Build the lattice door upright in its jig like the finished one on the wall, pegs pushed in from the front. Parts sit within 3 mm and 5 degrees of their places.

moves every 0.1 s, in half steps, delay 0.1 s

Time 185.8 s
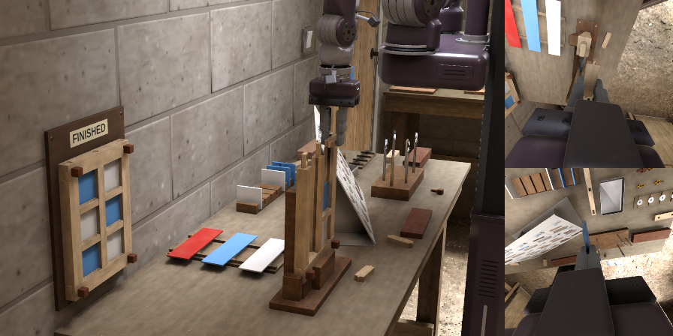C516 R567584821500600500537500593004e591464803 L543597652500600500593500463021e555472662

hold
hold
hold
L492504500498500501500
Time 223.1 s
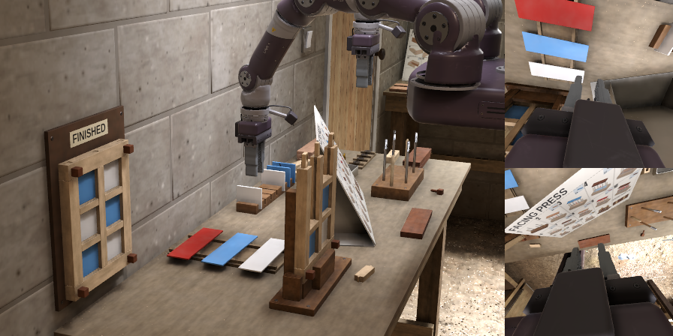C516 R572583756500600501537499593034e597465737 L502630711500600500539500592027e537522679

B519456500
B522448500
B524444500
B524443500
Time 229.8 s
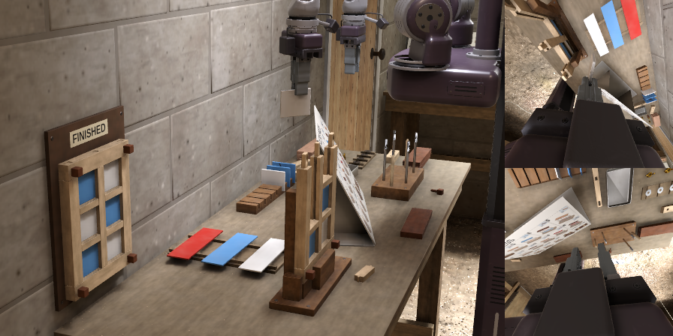C516 R571584810500600500537500593034e596465791 L528574673499600501449498586004e568460677

L560494401498444499500
L553510398497444497500
L542530395497446497500
L526544399498452499500
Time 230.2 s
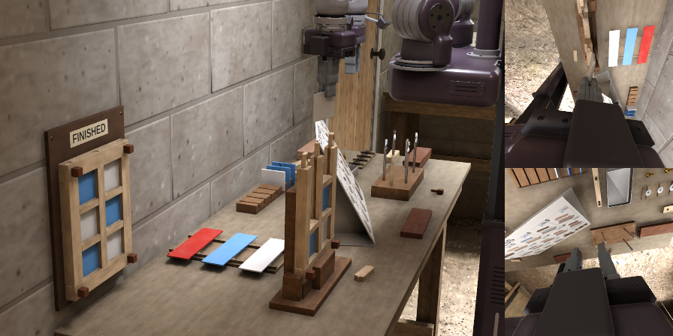C516 R572584810500600500537500593034e596465791 L541573652499600501419499559004e575458670

L504550416498466499500
L482550441498482499500
L466536476
L461520502
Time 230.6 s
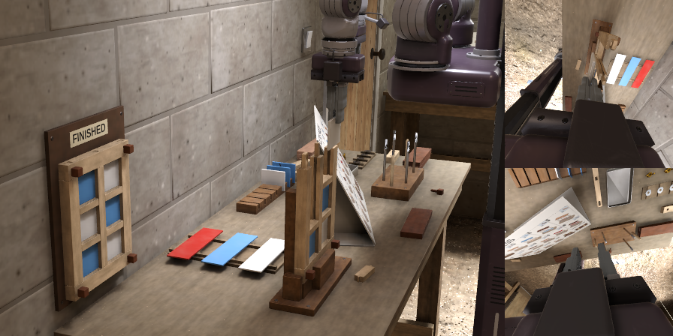C516 R572584810500600500537500593034e596465791 L542583634500600501407500537004e566465657

L474506509
L491500507
hold
hold
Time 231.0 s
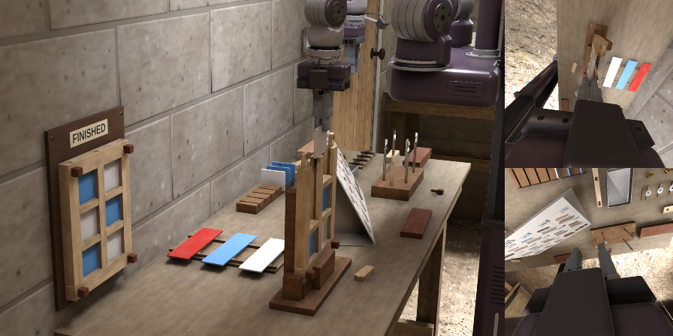C516 R571584810500600500537500593034e596465791 L536585635500600500407500537004e562467656

hold
hold
hold
L502498501
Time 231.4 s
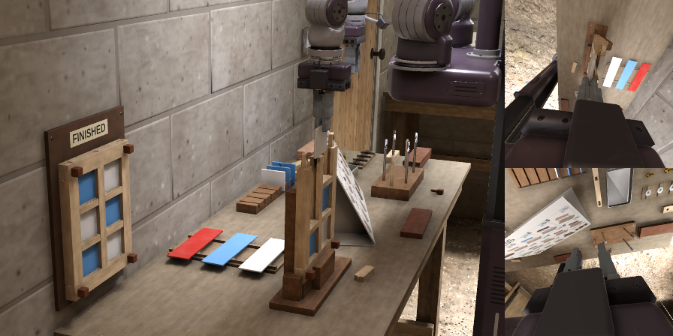C516 R571584810500600500537500593034e596465791 L536586635500600500407500537004e562467656

hold
hold
hold
L494504508500496500500
L483508515498494501500
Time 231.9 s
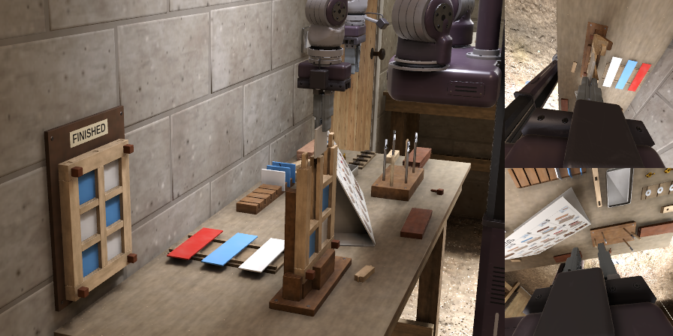C516 R571584810500600500537500593034e596465791 L536586635500600500407500536004e562467656

L479508514498496501500
L482508509500498500500
L491510505
L498514501
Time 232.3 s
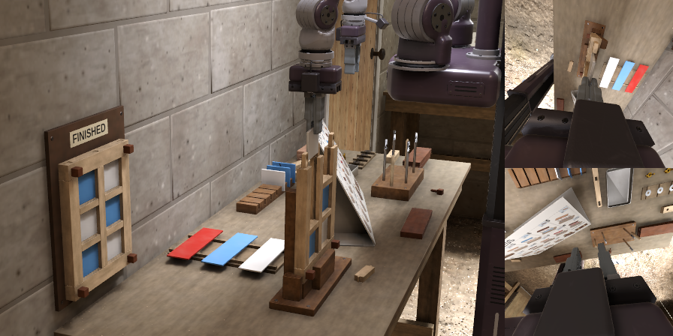C516 R571584810500600500537500593034e596465791 L532588638500600499406501534004e558469656

L502516499
L504516501
L502510501
hold
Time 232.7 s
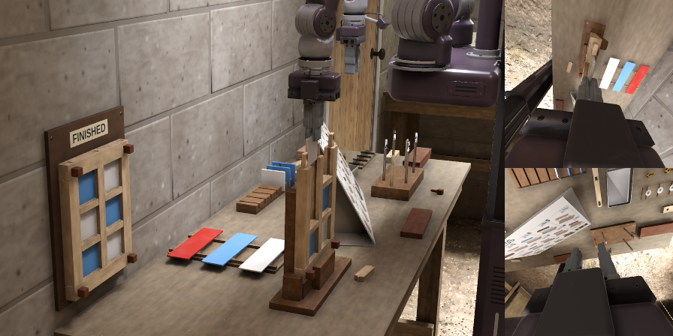C516 R571584810500600500537500593034e596465791 L532591638500600500406500534004e556471655

hold
hold
hold
L502526499
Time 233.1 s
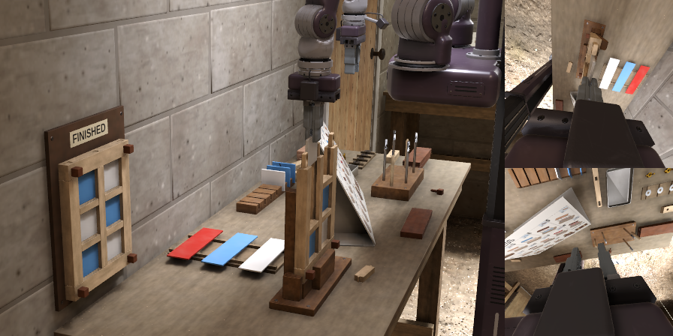C516 R571584810500600500537500593034e596465791 L532592638500600499406500534004e555471655

L502556499
L502568499e456546469
L502566499e459548472
L502566501e463554473
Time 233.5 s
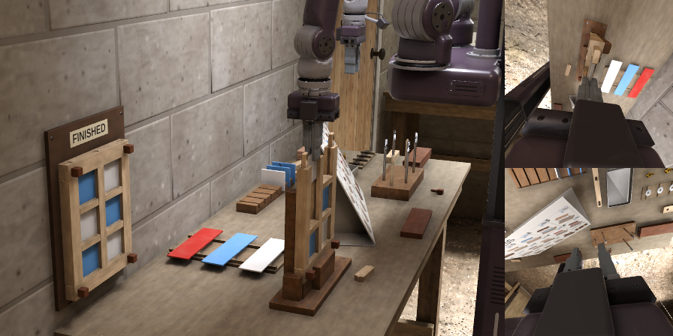C516 R571584810500600500537500593034e596464792 L532603638501600500406501534004e549478650

L502564501e466554476
L504550501
L504540501
L504534501
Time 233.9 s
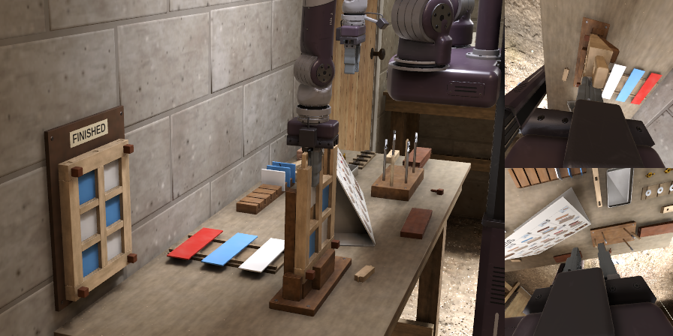C516 R571584810500600500537500593034e596465791 L532616638500600500406500534004e542489645

L502530501
L502518501
hold
hold
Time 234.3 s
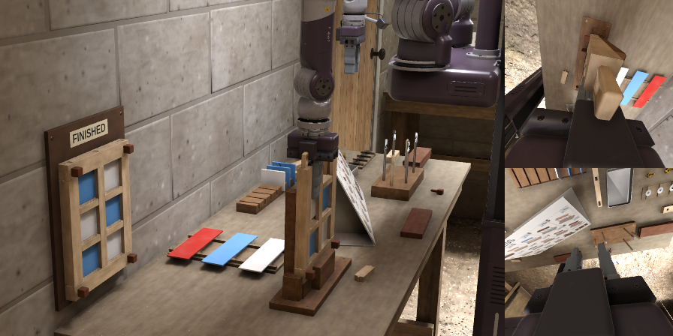C516 R571584810500600500537500593034e596465791 L532621638500600500406500534004e540495644

hold
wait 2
L502498501
hold
hold
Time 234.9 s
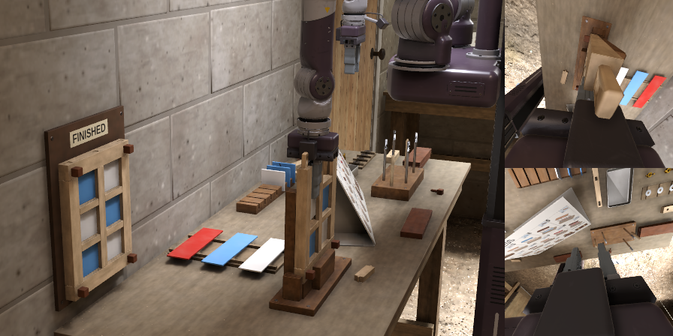C516 R571584810500600500537500593034e596465791 L532621638500600500406500534004e540495644

hold
L502498501500500500515
hold
hold
hold
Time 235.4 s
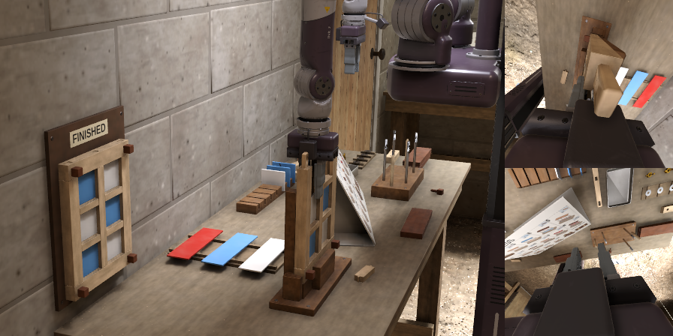C516 R571584810500600500537500593034e596465791 L532621638500600500406500534019e540495644

hold
hold
R471516500500498500493 L502462499
R435534499500496500500 L502424499
R413548499 L501402502
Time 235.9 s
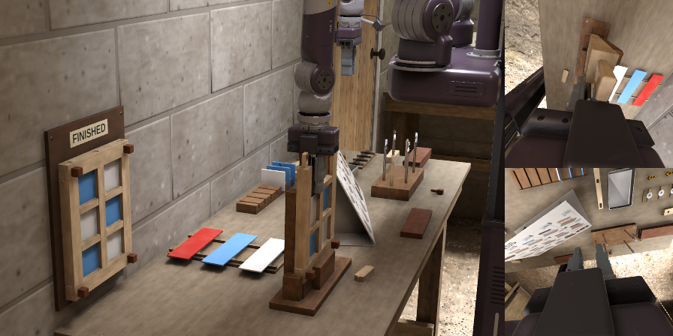C516 R567586810500600500536500593027e594466792 L532616637500600499406500534019e541492645

R401554500500502500500e454532506 L499392504e544408533
R394558500501506502500e419566508 L499382502
R391562497501510502500 L501386502e560422546
R396566498501510502500 L502446499e534470526
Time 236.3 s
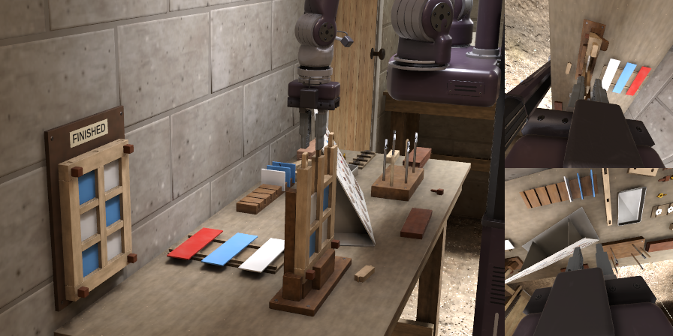C516 R545597810501600500539499592027e578479794 L531592638500600499406500534019e551473652

R399572497501506502500 L506508500e499512498
R406578497501500502500 L504522499e484516488
R416590496501496502500 Le495508495
R435602499501494504500e447606504 L504500499
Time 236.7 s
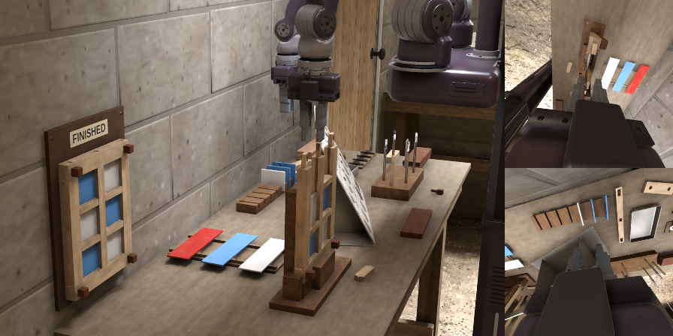C516 R524614809502600500541499591027e563498794 L531592638500600500406500534019e554470654

R457610502 Le499500498
R474614503501496504500
R486612502
R490584503
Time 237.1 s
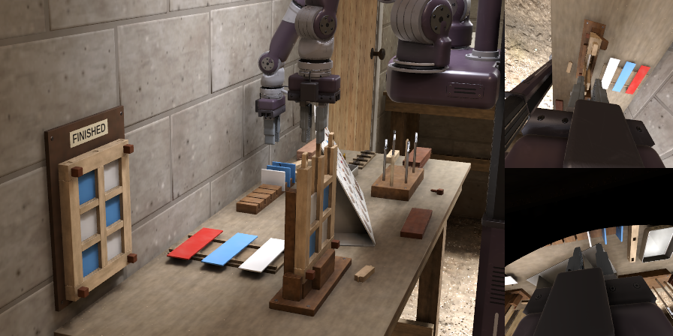C516 R515637810501600500538499592027e554522795 L532592638500600500406500534019e554471654

R500566500
R502534499
hold
hold
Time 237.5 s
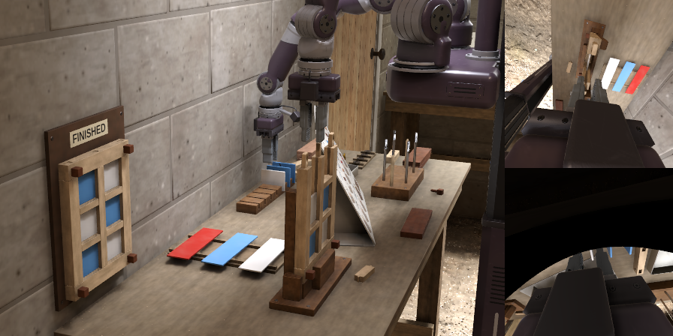C516 R514649809501600501538499592027e553536795 L532592638500600500406500534019e554470654

hold
hold
hold
R501500504
R502500506
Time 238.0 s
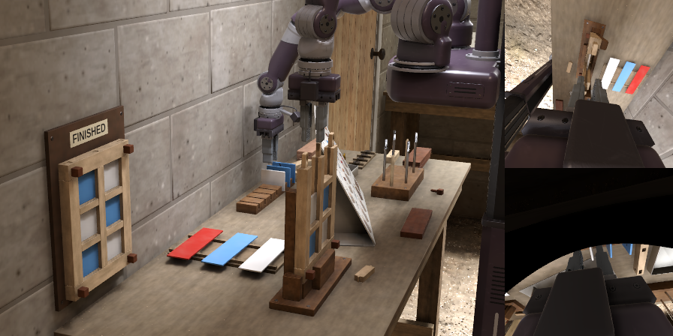C516 R514649810500600501538499592027e553536795 L532592638500600500406500534019e554470654

hold
hold
hold
R502512499
R502526499498502501500
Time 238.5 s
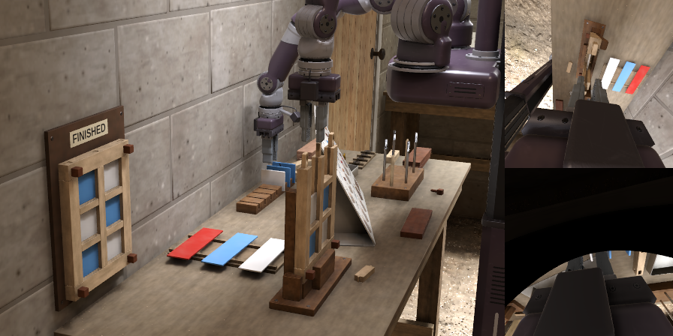C516 R514649810500600501538499592027e553536796 L532592638500600500406500534019e554470654

R502532499
R502528501
R502524501
R504522501
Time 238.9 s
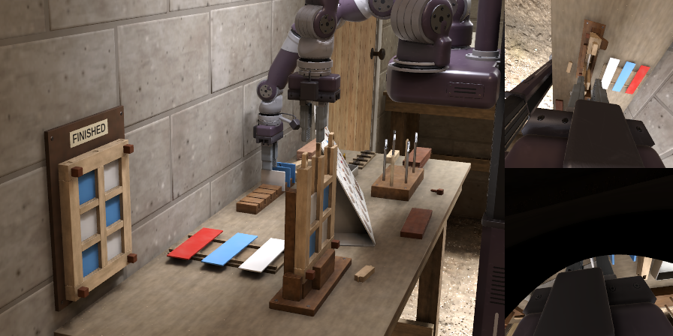C516 R514655810500600500539500592027e554543796 L532592638500600500406500534019e554470654

R502514499
hold
hold
R504498501500500500473
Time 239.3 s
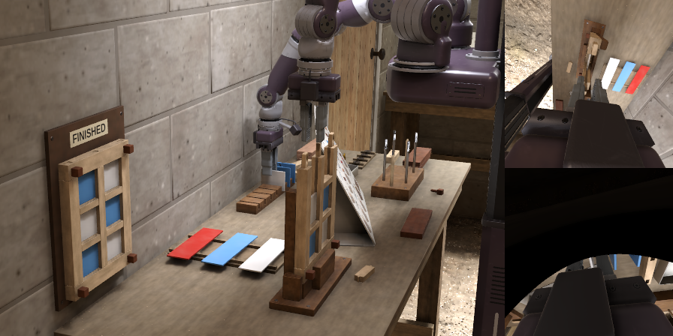C516 R514659810500600500539500592027e554547795 L532592638500600500406500534019e554470654

hold
hold
hold
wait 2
R502480499 L523484479500488500500
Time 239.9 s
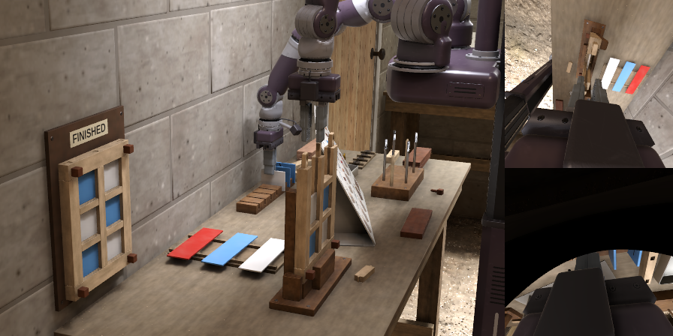C516 R514658810500600500539500592004e554547795 L532592638500600500406500534019e554470654

R500458500 L542470457500476500500
R499440498 L550468447500472500500
R500430492500496500500 L546472450500474500500
R489420468500490500500 L528484467498484501500
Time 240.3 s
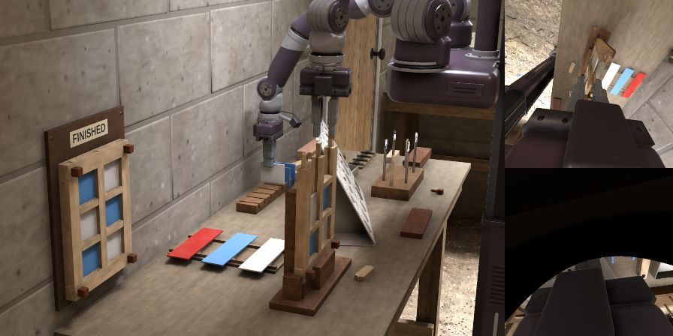C516 R514651810500600500539500592004e553539796 L538587631500600500402500521019e561468651

R478412444500482500500 L511494487
R470416423499474498500 L501498498499498498500
R467422412499468498500
R476428405499466498500
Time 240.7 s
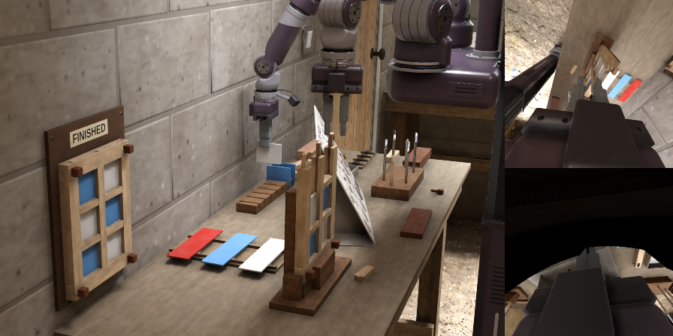C516 R509634799499600501527499596004e552522788 L541585627500600500401500514019e564467650

R485426400500464500500
R497426399498464501500
R510428402498464499500
R521432403498462499500
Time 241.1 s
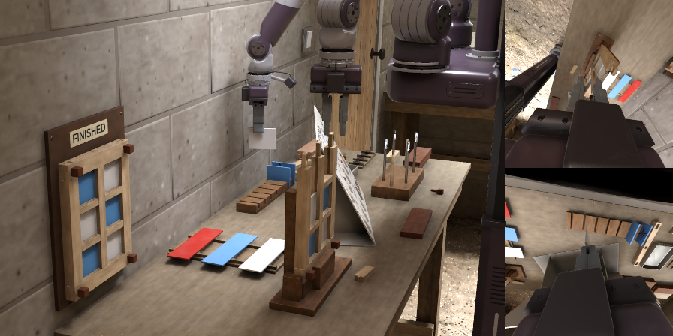C516 R505618778499600501502499600004e552510774 L541585626501600500401501513019e564467650

R530434405499462498500
R538434406499462498500e526436443 Le501500502
R543436407499462498500
R549438408499460498500
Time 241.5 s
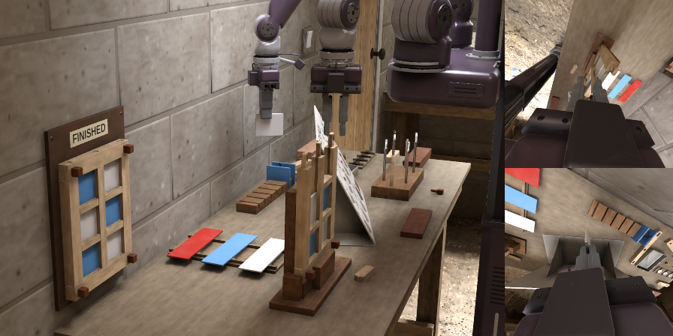C516 R511604758500600501475499597004e557496762 L541585626501600500401501513019e564467650

R554438410498458499500
R557438412498458499500
R557440412499460498500
R559440411499460498500
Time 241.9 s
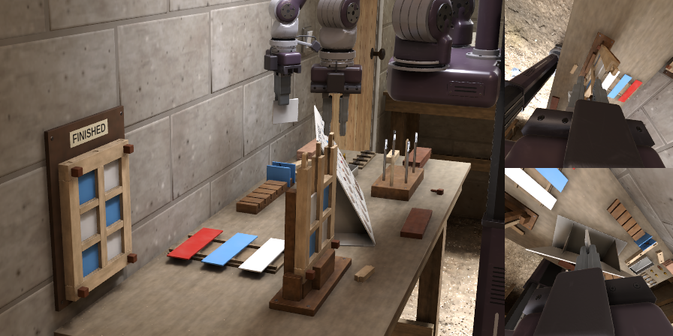C516 R521591738499600501448499585004e567483751 L541585626501600500401501513019e564467650

R560442411499458498500
R561444413499458498500
R563442412499458498500
R564444416499462498500
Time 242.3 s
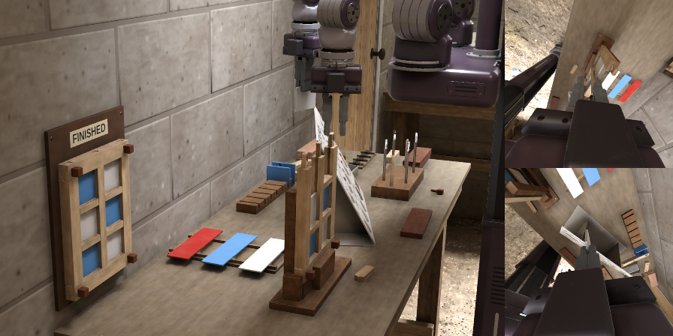C516 R533579719499600501424499566004e578475742 L541585626501600500401501513019e564467651

R563446418499462498500
R558454430498468499500
R547464444498474499500
R526478468499484498500
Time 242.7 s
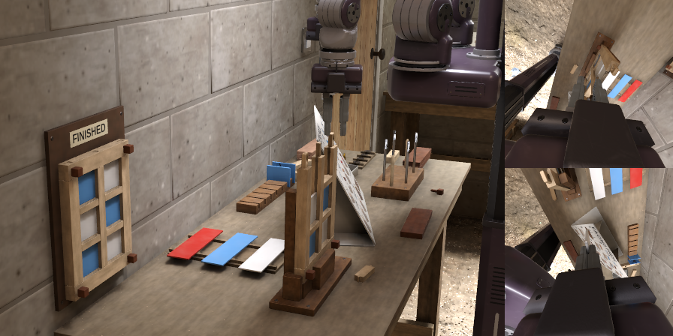C516 R546568702499600501410499543004e589470737 L542585626501600500401501513019e564467651

R509492487
R502498499
hold
hold
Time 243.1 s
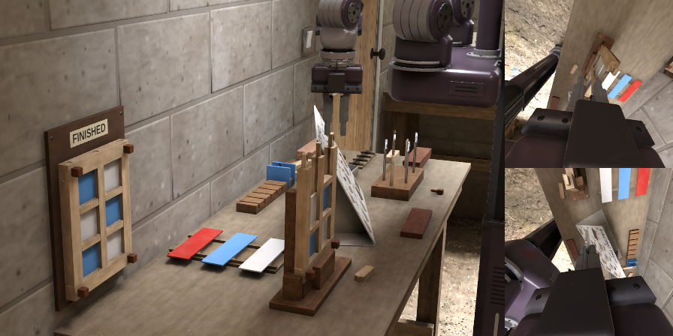C516 R549566697500600501407500537004e591469735 L542585626501600500401501513019e564467651

hold
B499503500
B495513500
B490526501
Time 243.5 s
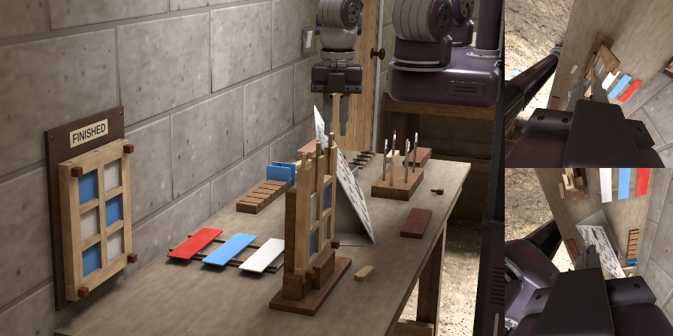C516 R549566697500600501407500537004e591469735 L542585626501600500401501513019e564467650

B485537501
B481546501
B480550501
B480550501
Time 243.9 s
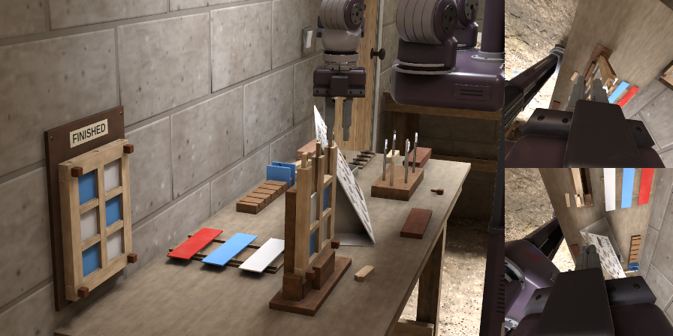C516 R549566682500600501407500537004e591469719 L542585611501600499401501513019e564467634

B482545501
B486535501
B492522501
B496510500
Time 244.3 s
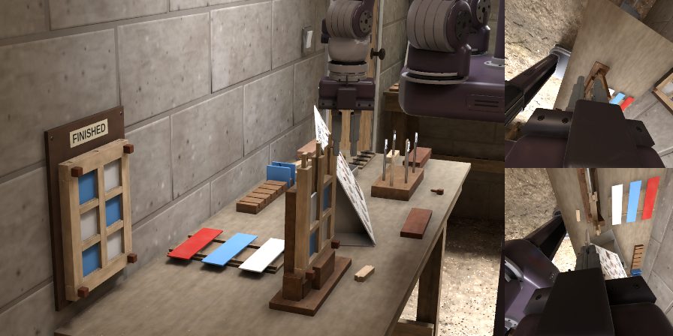C516 R549566659500600502407499536004e591469699 L542586588501600500401501513019e564467614

L499496513498500501500
hold
hold
hold
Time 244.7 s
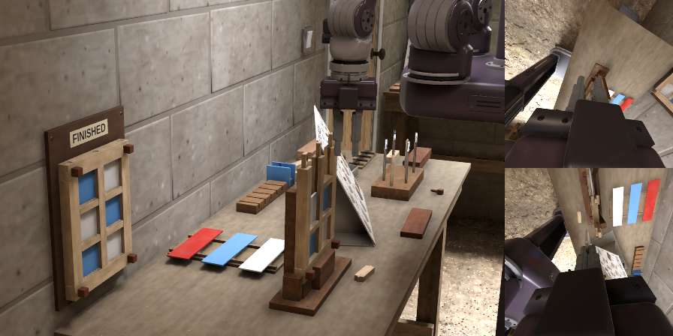C516 R550566659500600501407500537004e591469696 L542585588500600499401500513019e564466612

hold
hold
hold
hold
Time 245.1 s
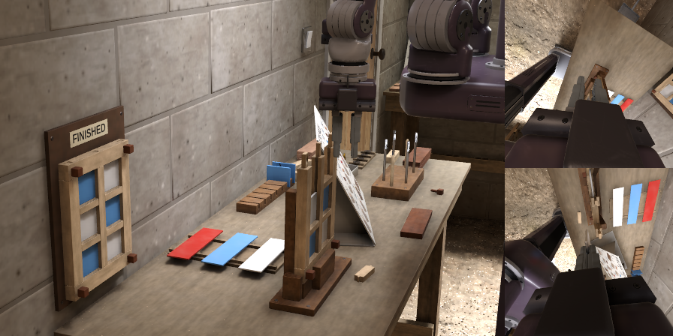C516 R549566657500600501407500536004e591469696 L542586586500600500401500513019e564467611

R508532483500498500500
R510568462500496500500
R495584458500498500500
R476576471498504501500
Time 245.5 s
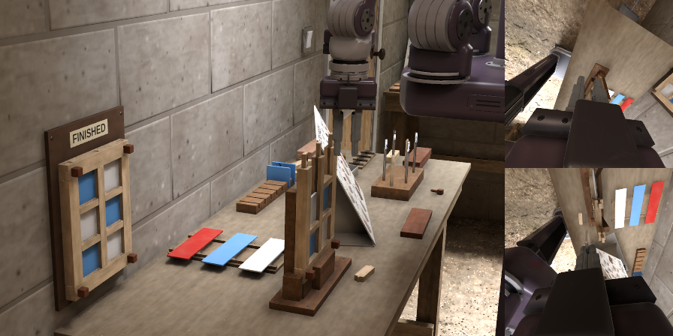C516 R550573654500600502406500535004e589473691 L542585587500600499401500513019e564467611

R465554493
R461526511
R475508515
hold
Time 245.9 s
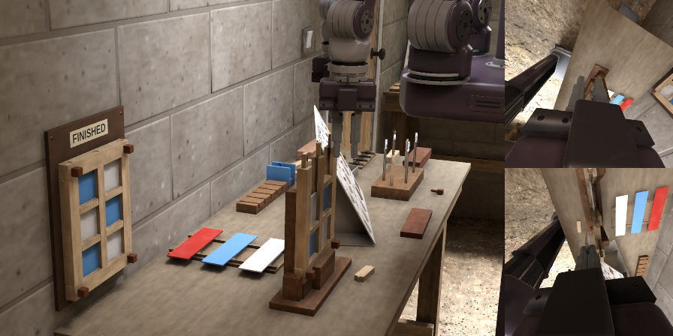C516 R543584651501600501407500537004e581482687 L542586587500600500401500513019e564467611

hold
hold
hold
hold
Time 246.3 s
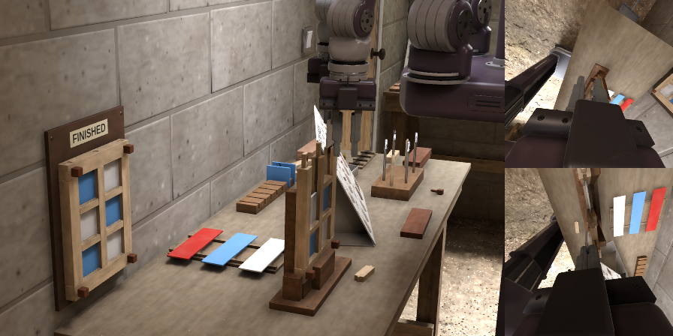C516 R542585652500600501407500537004e581483687 L542585587500600500401500513019e564467611

R495502505
R491506505498502501500
R485506506
R483506507
